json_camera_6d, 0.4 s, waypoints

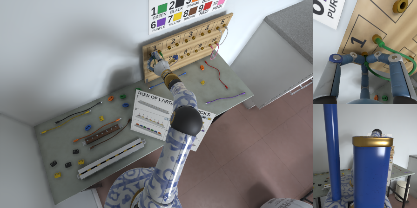R -23 -266 917, -48 -73 49, 5 53 85, 6, tips 0 -9 131, 10 7 131, -10 6 132. Base. Camera 1016, 4 -41 -91
{"arm": {"position": [-0.023, -0.266, 0.917], "rotation": [0.878, -0.425, 0.219, 0.046, 0.533, 0.845], "gripper": 0.006, "thumb": [0.000, -0.009, 0.131], "index": [0.010, 0.007, 0.131], "middle": [-0.010, 0.006, 0.132]}, "base": [0.000, 0.000, 0.000]}

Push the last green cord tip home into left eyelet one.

{"arm": {"position": [-0.026, -0.270, 0.918], "rotation": [0.878, -0.426, 0.220, 0.046, 0.531, 0.846], "gripper": 0.006, "thumb": [0.000, -0.010, 0.131], "index": [0.011, 0.007, 0.131], "middle": [-0.011, 0.006, 0.132]}, "base": [0.000, 0.000, 0.001]}
